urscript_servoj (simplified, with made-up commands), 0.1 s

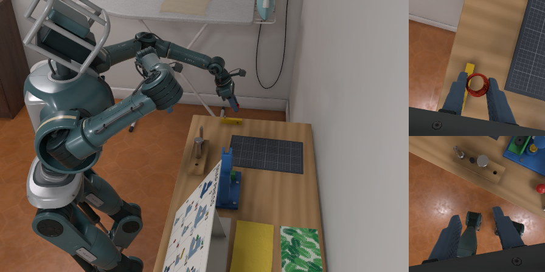R joints 123 4 -97 110 -76 70 -100, 325 92 306, 23 15 -96, 42 -91 -4, 45. L joints 80 49 -95 67 -94 51 7, 629 358 99, 40 -10 -91, -21 -98 1, 28. Torso joints 388. Base. Camera 298 -1213 1173, 10 79 -61, 99 -12 1
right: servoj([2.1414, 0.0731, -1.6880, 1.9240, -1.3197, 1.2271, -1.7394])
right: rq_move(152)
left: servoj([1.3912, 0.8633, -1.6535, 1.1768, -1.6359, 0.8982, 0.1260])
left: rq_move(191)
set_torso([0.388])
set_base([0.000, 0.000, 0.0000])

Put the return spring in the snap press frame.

left: servoj([1.3979, 0.8650, -1.6533, 1.2057, -1.6408, 0.9050, 0.1273])
left: rq_move(253)
